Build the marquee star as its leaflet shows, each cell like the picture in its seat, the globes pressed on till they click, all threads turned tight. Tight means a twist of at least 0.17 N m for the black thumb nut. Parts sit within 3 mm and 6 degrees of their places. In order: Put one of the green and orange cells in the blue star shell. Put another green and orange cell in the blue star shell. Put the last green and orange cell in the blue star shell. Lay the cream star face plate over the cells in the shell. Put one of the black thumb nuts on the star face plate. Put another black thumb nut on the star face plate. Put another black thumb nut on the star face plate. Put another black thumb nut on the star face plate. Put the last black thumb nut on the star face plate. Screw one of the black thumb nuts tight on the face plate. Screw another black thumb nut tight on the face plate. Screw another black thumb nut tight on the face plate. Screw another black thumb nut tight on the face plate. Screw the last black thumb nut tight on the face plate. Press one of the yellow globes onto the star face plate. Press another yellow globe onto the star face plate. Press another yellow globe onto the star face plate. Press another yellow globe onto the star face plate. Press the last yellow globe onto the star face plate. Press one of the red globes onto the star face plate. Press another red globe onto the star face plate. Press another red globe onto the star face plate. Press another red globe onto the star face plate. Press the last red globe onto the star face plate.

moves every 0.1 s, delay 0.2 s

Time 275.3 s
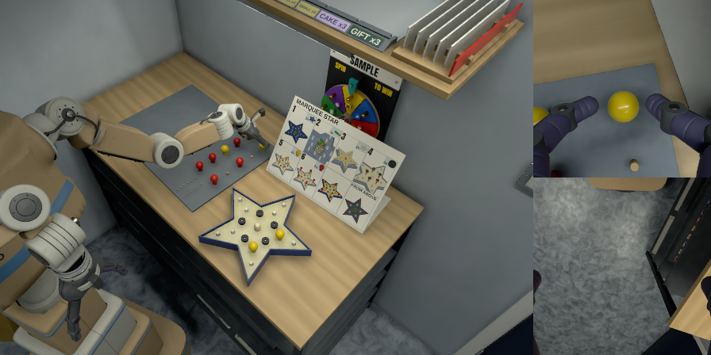C550 R419698333500600500541500591126t500426646i500574647e376626298 L500775521545584531557500418038t500527646i500473646e427717455

L498503499
Lt500496500i500505500
Lt500496500i500505500
Li500505500
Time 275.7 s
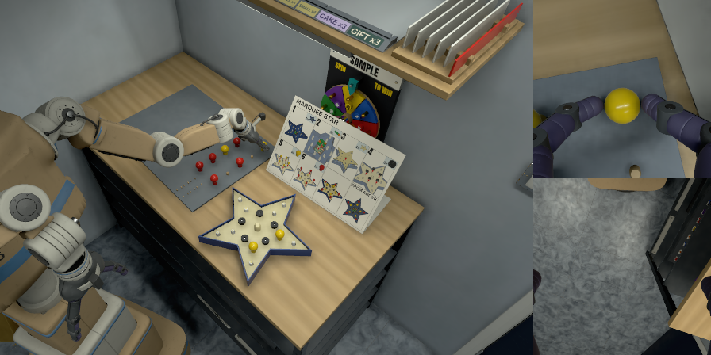C550 R419698333500600500541500591126t500426646i500574647e376626298 L500779520545584531557500418029t500523645i500478646e427717455

Lt500501500i500501499
Lt500496499i500508497
L497491498t500490496i500515494
L497482496500501500500t500487495i500518493
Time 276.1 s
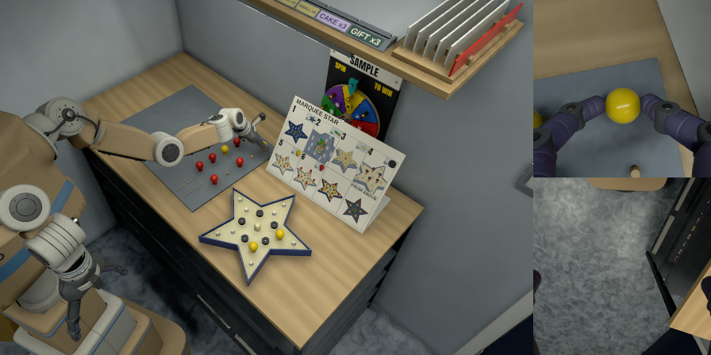C550 R419698333500600500541500591126t500426646i500574647e376626298 L500778520545584531557500418025t500522646i500481646e427717455

L494476482500503500500i500517494e493512486
L490475464500505500500t500488496i500518494
L485479446500507500500
L483484437500510500500
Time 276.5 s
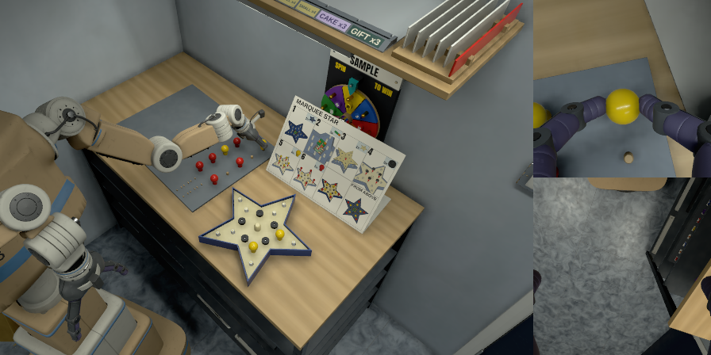C550 R419698333500600500541500591126t500426646i500574647e376626298 L498771514546584530554500416023t500520645i500481646e423723449

L482491433500512500500
L482495432499513500500
L481498430499514501500
L481499430500514501500
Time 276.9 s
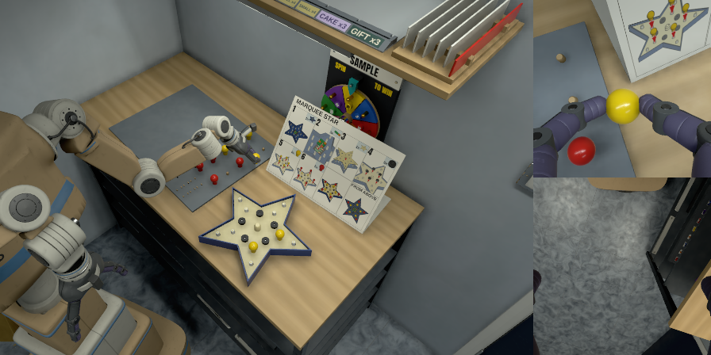C550 R419698332500600500541500591126t500426646i500574647e376626299 L491766488550583522540500409023t500520645i500481646e411733437

L482500431500514500500
L482499430499514500500
L482498432499513500500
L482499431499513500500
